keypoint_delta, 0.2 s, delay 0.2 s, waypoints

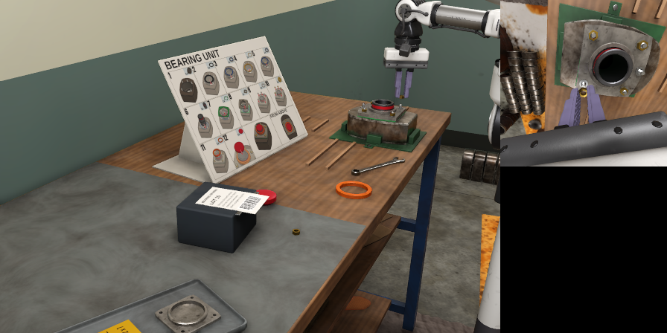R 421 390 1498, 0 100 0, -100 0 9, 12. Base. Camera 1360, 0 38 93, 100 0 0

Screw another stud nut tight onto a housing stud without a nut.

R501512501494500499502499497 B500500500
